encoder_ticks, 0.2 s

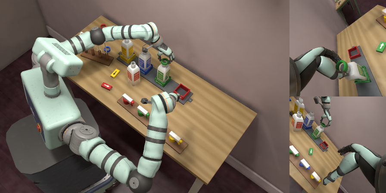R joints 71 92 -19 111 132 -103 51, 471 -302 330, 0 0 -100, 91 42 0, 81, tips 13 -10 103, 18 89 104, 3 90 105. L joints 92 29 -44 65 96 -90 30, 654 1 200, -2 0 -100, -70 71 1, 33, tips 12 -16 105, 20 -61 105, 6 -62 105. Torso joints 179. Base. Camera 75 -755 1385, 27 45 -85, 86 -51 0
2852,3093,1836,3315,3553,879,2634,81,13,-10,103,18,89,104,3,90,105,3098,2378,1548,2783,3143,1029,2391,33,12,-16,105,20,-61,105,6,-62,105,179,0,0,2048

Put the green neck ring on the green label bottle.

2853,3093,1836,3315,3553,879,2634,81,13,-10,103,18,89,104,3,90,105,3078,2376,1544,2792,3126,1046,2386,18,14,-30,102,19,-55,104,6,-55,104,179,0,0,2048
